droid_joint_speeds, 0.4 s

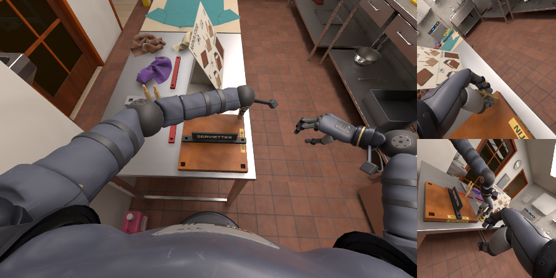R joints -7 36 18 110 88 -72 -55, 448 -298 173, 26 33 -91, 54 73 42, 34, tips 15 22 125, 24 71 126, 6 72 125, -10 40 66, -21 39 60. L joints 62 -3 -85 59 29 -61 65, 618 -104 78, 2 0 -100, -99 16 -2, 10, tips 15 -32 124, 24 -56 125, 6 -59 124, -10 -43 56, -22 -42 51. Torso joints 801. Base. Head 5 60. Camera 115 6 675, 50 4 -87, 9 -100 0

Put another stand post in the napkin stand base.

[-0.01, 0.00, 0.01, 0.01, 0.00, 0.00, 0.00, 0.64, 0.000, 0.000, 0.000, 0.000, 0.000, 0.000, 0.000, 0.000, 0.000, 0.000, 0.000, 0.000, 0.000, 0.000, 0.000, 0.01, 0.02, 0.01, 0.05, 0.00, -0.04, 0.01, 0.85, 0.003, 0.037, 0.010, -0.002, -0.008, 0.000, 0.001, -0.035, 0.014, 0.000, 0.000, 0.000, 0.000, 0.000, 0.000, 0.000, 0.000, 0.000, 0.000, 0.00, 0.00]
